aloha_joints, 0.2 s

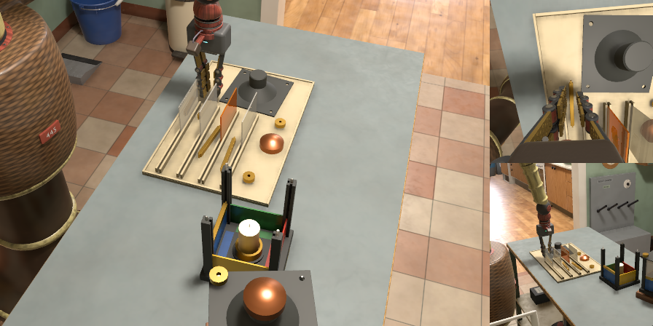R joints -40 25 39 94 0 21 -58, 422 328 47, 0 0 -100, 99 14 0, 19. Torso joints 325. Base. Camera 977 -569 881, -31 62 -72, 88 47 2
[-0.696, 0.441, 0.685, 1.642, 0.000, 0.365, -1.019, 0.14, 0.325, 0.000, 0.000, 0.000]

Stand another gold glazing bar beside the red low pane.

[-0.697, 0.461, 0.696, 1.632, -0.003, 0.338, -1.005, 0.14, 0.325, 0.000, 0.000, 0.000]
